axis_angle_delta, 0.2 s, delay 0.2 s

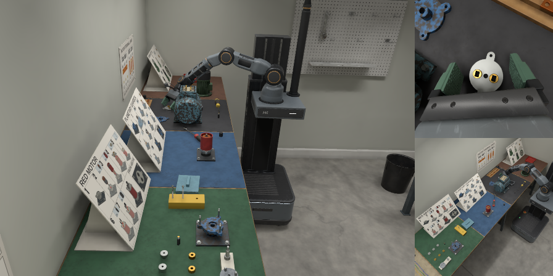R 41 -663 29, 49 -52 -70, -73 -69 1, 84. Base. Camera 2109 -397 840, -89 0 -45, -2 100 4

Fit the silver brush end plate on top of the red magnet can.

position: 0.0 0.0 0.0; rotation: 0.75 0.66 0.00 0.4; gripper: 4.4
base: 0.0 0.0 0.0
